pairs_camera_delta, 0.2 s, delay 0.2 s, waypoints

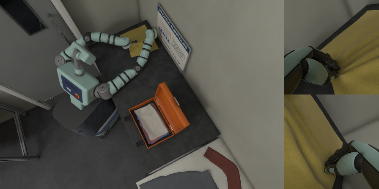R 59 -515 1562, 21 20 96, -40 -87 27, 0, tips 11 38 105, 17 47 105, 3 43 106. L -116 -457 1555, 22 21 95, 40 87 -28, 0, tips 12 -39 101, 22 -46 104, 4 -53 103. Base. Camera 1319, -7 -33 -94

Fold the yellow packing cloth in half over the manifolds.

R: position x=+0 y=-1 z=+4 rotation rx=-0.8 ry=+0.2 rz=+0.1 thumb thumb_x=+5 thumb_y=+29 thumb_z=-16 index index_x=-1 index_y=-17 index_z=-8 middle middle_x=+1 middle_y=-11 middle_z=-6 | L: position x=+1 y=+1 z=+3 rotation rx=-0.2 ry=-0.1 rz=+0.0 thumb thumb_x=+4 thumb_y=-19 thumb_z=-10 index index_x=-6 index_y=+15 index_z=-8 middle middle_x=+0 middle_y=+5 middle_z=-2 | base forward=+0 left=+0 turn_left=+0.1
